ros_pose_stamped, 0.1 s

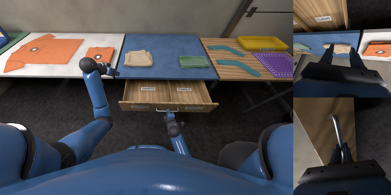R 447 -177 699, 87 -1 -49, -49 1 -87, 12. L 614 226 968, 60 -23 -77, 36 93 0, 50. Base. Head 0 57. Camera 102 0 1448, 54 0 -84, 0 -100 0
right_pose: {position: {x: 0.4466, y: -0.1769, z: 0.6990}, orientation: {x: -0.606, y: 0.614, z: -0.360, w: 0.356}}
right_gripper: {position: 0.0118}
left_pose: {position: {x: 0.6135, y: 0.2256, z: 0.9676}, orientation: {x: 0.170, y: 0.925, z: -0.062, w: 0.335}}
left_gripper: {position: 0.0502}
base: {forward: 0.0000, left: 0.0000, turn_left: 0.000}
head: {pan: 0.001, tilt: 0.999}

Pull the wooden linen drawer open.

right_pose: {position: {x: 0.4339, y: -0.1759, z: 0.6978}, orientation: {x: -0.608, y: 0.616, z: -0.355, w: 0.353}}
right_gripper: {position: 0.0002}
left_pose: {position: {x: 0.6124, y: 0.2258, z: 0.9683}, orientation: {x: 0.170, y: 0.924, z: -0.062, w: 0.336}}
base: {forward: 0.0002, left: 0.0000, turn_left: 0.000}
head: {pan: 0.003, tilt: 0.999}
